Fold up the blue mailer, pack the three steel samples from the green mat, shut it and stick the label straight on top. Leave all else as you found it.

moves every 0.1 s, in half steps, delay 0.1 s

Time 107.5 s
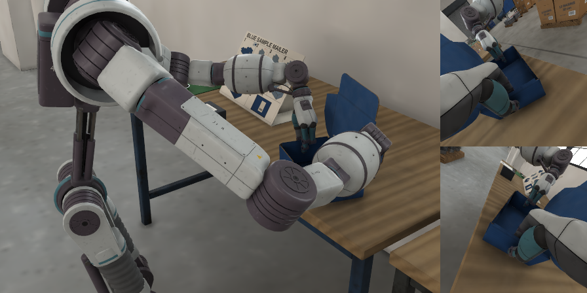C528 R583719602500600507473494596000t522544653i525569654m509556578e527652486 L566718664501600496474504596000t522455652i525427654m509446589e454664714

L502502495522500506500m500500496
L502502495521500504500m500500496
L500502496514500503500m500500496
L498502501493500499500m500500496
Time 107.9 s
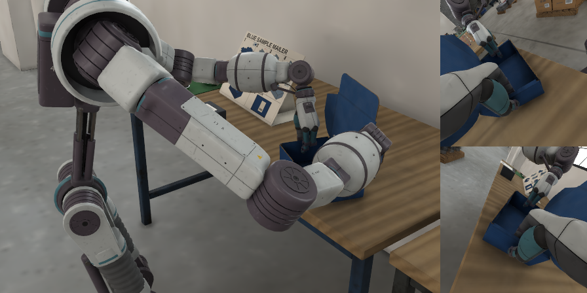C528 R584719602500600507473494596000t522544653i525569654m509556578e527652486 L566718663497599510474489596000t522454652i524429654m509446584e458661714

L498502505476500495500
L498502510468500492500i504523490m500499498
L498502510467500490500
L498502510466500491500
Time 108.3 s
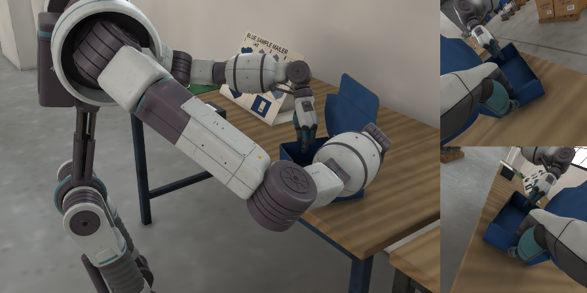C528 R584719602500600507473494596000t522544653i525569654m509556578e527652486 L566718663500600499473501596000t522454652i524429654m509445580e454664714

L497504508466502491500
L499504507465500489500
L499504507465500489500
L499506507466500491500
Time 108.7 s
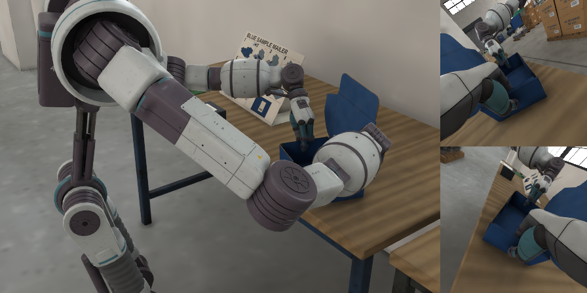C528 R584719602500600507473494596000t522544653i525569654m509556578e527652486 L565718664507597475474526593000t522452651i524428654m509445579e449669713

L500504504470500491500t503481493i505527489m500499499
L499504503482500495500
L499502498497502499500
L500500496511502504500e505486511
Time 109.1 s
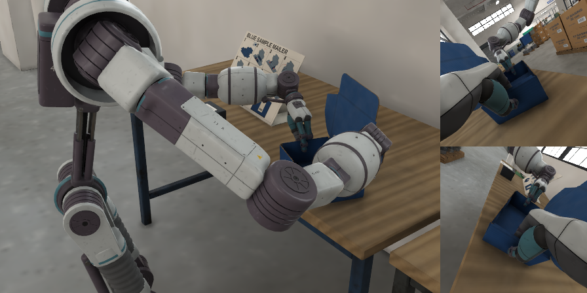C528 R584719602500600507473494596000t522544653i525569654m509556578e527652486 L565718665512590457476544586000t521451650i524426655m509444579e447673709

Rt502511497i501490496 L501500493520500506500
L503502492525500507500
L503504492525500507500
L503508492527500506500
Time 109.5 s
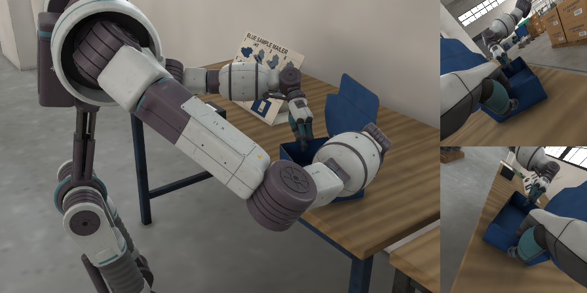C528 R584719602500600507473494596000t522544653i525569654m509556578e527652486 L565718664508595470474532591000t522451651i524427655m509444578e448670712

L501510493525500507500
L500512496
hold
hold
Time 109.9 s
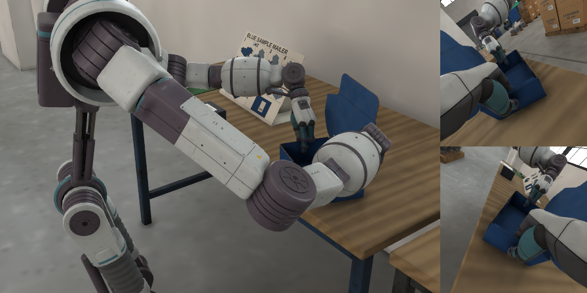C528 R583719602500600507473494596000t522544653i525569654m509556578e527652486 L566718664505599485473516595000t522452651i524429654m509444578e451666714

L500518500503502501500t502483494i504523490
L500522500505502502500t502486495i503519492
L499528498505500502500t502488496i503516494
L499532498505500502500t501490497i502514495
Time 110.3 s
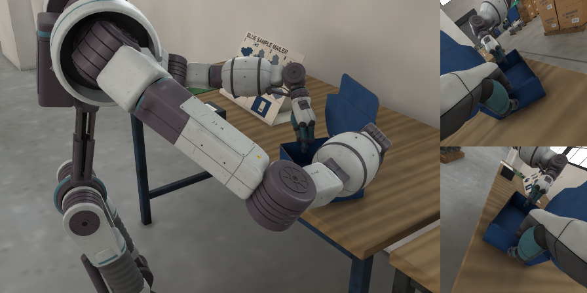C528 R583719602500600507473494596000t522544653i525569654m509556578e527652486 L566718664504599486474515595000t522452651i524429654m509444578e451666714

L499536498505500502500t501491498i502512496
L500536500505500502500t501492498i502511496
L500540500504500505500t501492498i502510497
L500544500504500505500t501492498
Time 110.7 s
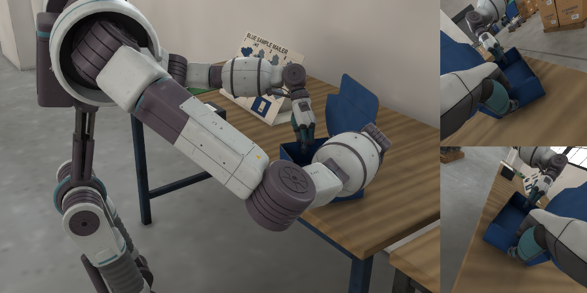C528 R583719601500600507473494596000t522544653i525569654m509556578e527652486 L566720664505599489473512596000t521453652i524430654m509443576e452666713

L500546500506500504500i501508498
L498548501
L499546503502502506500t501491497
hold
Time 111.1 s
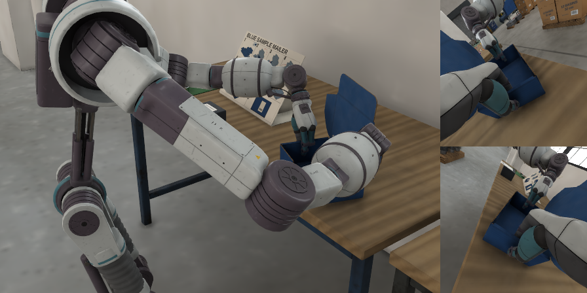C528 R583719601500600507473494596000t522544653i525569654m509556578e527652486 L566721663505600493473508596000t521455652i525431654m509443575e452666713

hold
hold
R504492505499500498500 L499524503499500503500
R504484505500500496500t502509498i501493498 L500506500500500500500t501493498i501505498m500500503
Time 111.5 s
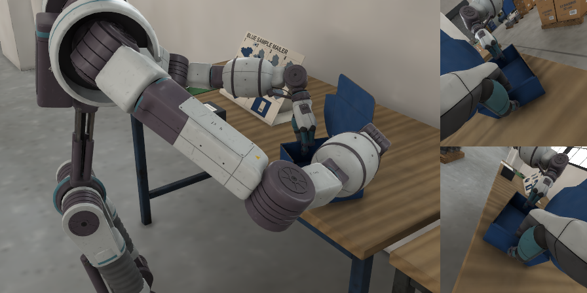C528 R583719601500600507473494596000t522544653i525569654m509556578e527652486 L566721663504600493474507596000t522456652i525431654m509444574e453666713

R504482505t500503499i500498499 L502502499t500498499i500502499m500500501
Rt499500500i500501500 Lt500501500i500500499
Li500499500m500500499
Rt500500499i500501500
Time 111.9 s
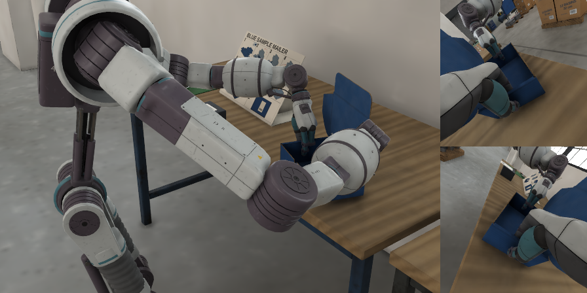C528 R583717602502600507473494596000t521542654i525570654m509555578e527651485 L566721663505600494474507596001t521458652i525430653m509443576e452666714

Rt500500499i500501500 Lt501500500i500499500
Rt500498500i499503500 Lt500503500i499496500m500501502
Rt500493500i499508500m500500502 Lt500508500i499491501m500501506
R498504501t500489500i498512501m500496505 Lt500512500i498488501m499500509
